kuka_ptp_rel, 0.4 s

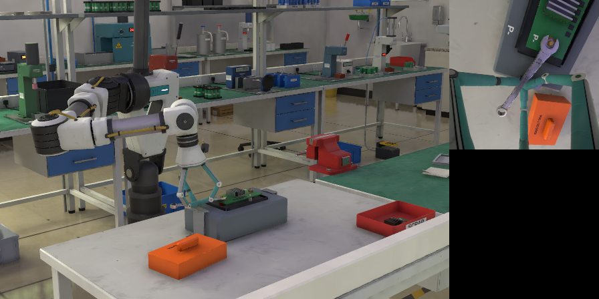R joints 81 61 -73 110 -95 90 -114, 493 -211 73, 7 10 -99, 95 -30 4, 6, tips 0 -15 166, 1 4 165, -8 4 165. Torso joints 280. Base. Camera 1726 -1413 671, -67 71 -23, 73 68 -1

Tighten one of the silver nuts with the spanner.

PTP_REL {A1 1.03, A2 -0.14, A3 -1.26, A4 6.26, A5 -2.92, A6 0.37, A7 22.58}
GRIP(3.2)
SET_torso({t1 0.8})
